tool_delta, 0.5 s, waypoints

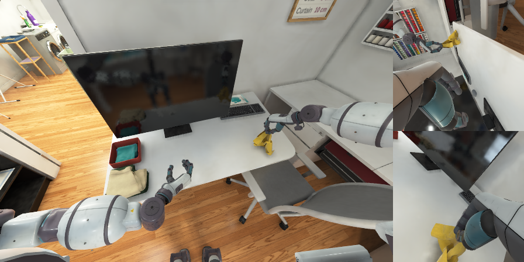R 456 614 544, 0 100 0, -58 0 82, 0, tips 17 58 150, 26 67 154, 6 69 154. L -96 627 319, -26 33 91, -96 0 -27, 46, tips 21 -25 153, 30 -91 155, 6 -92 155. Base. Head -5 48. Camera 1073, 0 74 67, 100 0 0

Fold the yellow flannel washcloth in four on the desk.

R532524445500500489500t507523489i502480491m501491495 L500500500500500500501t500500500i500500500m500500500 B500500500
